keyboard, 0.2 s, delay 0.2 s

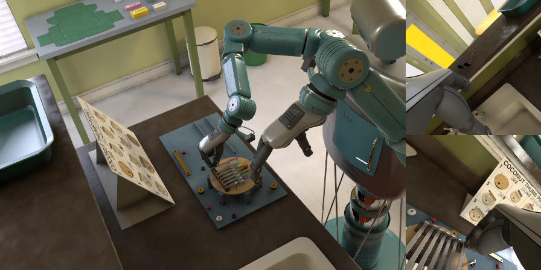R -99 1021 947, -6 100 -2, -97 -6 -24, 0, tips 15 41 124, 17 53 126, 7 45 63. L 74 612 552, 0 100 0, 89 0 45, 96, tips 15 12 123, 21 -106 124, 4 -106 125. Base. Camera 1137, -9 68 73, 99 13 0

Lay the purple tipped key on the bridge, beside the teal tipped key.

R> f3 q1
